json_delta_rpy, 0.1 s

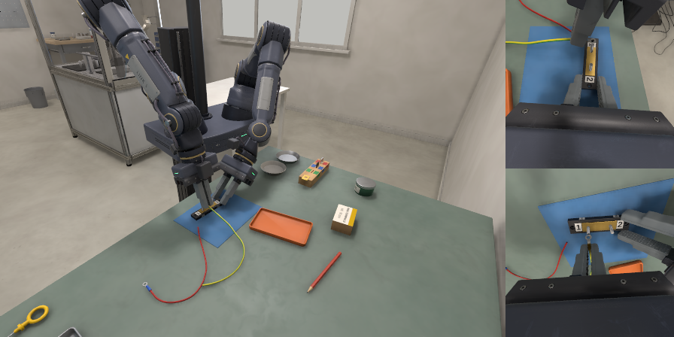R 459 -340 52, 29 2 -96, -7 100 0, 5. L 436 -278 20, 3 -74 -67, -100 -4 0, 24. Camera 934 -650 489, -60 61 -51, 70 71 2

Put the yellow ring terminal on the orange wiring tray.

{"right": {"position": {"x": 2.5, "y": 0.3, "z": 3.1}, "grip": 0.00}, "left": {"grip": 0.00}}
